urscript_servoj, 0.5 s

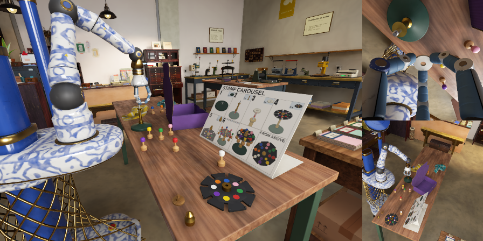R joints -99 16 -63 119 17 55 83, 328 248 1002, 1 0 -100, 55 -83 1, 25, tips 0 -21 146, 18 11 146, -17 10 146. Torso joints 532. Base. Camera 350 -720 1191, 20 93 -32, 98 -22 -4
servoj([-1.7252, 0.2845, -1.1060, 2.0754, 0.3037, 0.9556, 1.4415])
rq_move(209)
set_thumb([0.000, -0.021, 0.146])
set_index([0.018, 0.011, 0.146])
set_middle([-0.017, 0.010, 0.146])
set_torso([0.532])
set_base([0.000, 0.000, 0.0000])

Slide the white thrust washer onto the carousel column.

servoj([-1.7561, 0.3895, -1.0409, 1.9718, 0.4016, 0.9985, 1.5089])
rq_move(236)
set_thumb([0.000, -0.013, 0.143])
set_index([0.007, 0.004, 0.141])
set_middle([-0.007, 0.006, 0.142])
set_base([0.000, 0.000, -0.0001])
